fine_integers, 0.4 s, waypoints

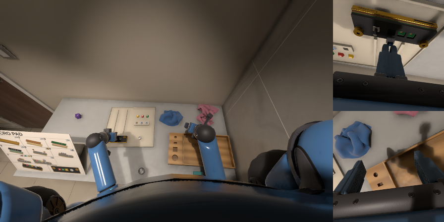R 384 -214 162, 49 -9 -87, -47 -86 -18, 94. L 455 283 67, 49 -7 -87, 13 99 0, 2. Base. Camera 99 -10 840, 53 -7 -84, -14 -99 0
38407,-21380,16187,-28755,7992,-7981,9400,45472,28322,6746,1669,26196,-480,242,0,0,0

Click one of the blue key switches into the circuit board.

38396,-21381,16193,-28782,7937,-7869,9400,44829,28416,6039,1665,26193,-483,0,-8,14,-1
